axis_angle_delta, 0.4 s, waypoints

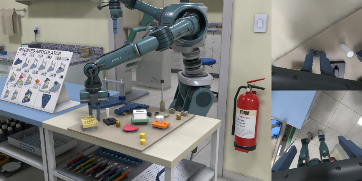R 398 -124 1191, 0 0 -100, 0 -100 0, 110. L 502 473 880, 0 0 -100, -100 -9 0, 18. Base. Camera 416 1707 1332, -7 -96 -26, -100 8 -2

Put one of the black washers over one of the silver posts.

left position: -0.1 -0.6 1.6; rotation: 0.00 0.00 -1.00 1.0; gripper: 1.4
